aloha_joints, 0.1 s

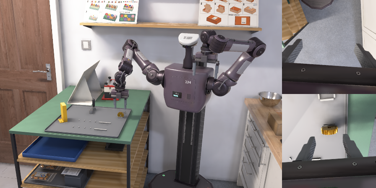R joints 27 129 -22 140 -70 30 108, 266 -384 84, -3 -2 -100, -34 94 0, 57. L joints 9 147 28 111 81 114 -63, 259 165 384, 0 0 -100, 0 100 0, 110. Torso joints 630. Base. Camera 1738 558 779, -83 -45 -33, -48 88 2
[0.150, 2.567, 0.490, 1.938, 1.421, 1.991, -1.108, 1.00, 0.475, 2.258, -0.386, 2.450, -1.227, 0.516, 1.889, 0.52, 0.630, 0.000, 0.000, 0.000]

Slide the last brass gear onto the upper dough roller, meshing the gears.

[0.149, 2.567, 0.490, 1.938, 1.422, 1.991, -1.107, 1.00, 0.476, 2.250, -0.382, 2.462, -1.224, 0.513, 1.907, 0.52, 0.630, 0.000, 0.000, 0.000]
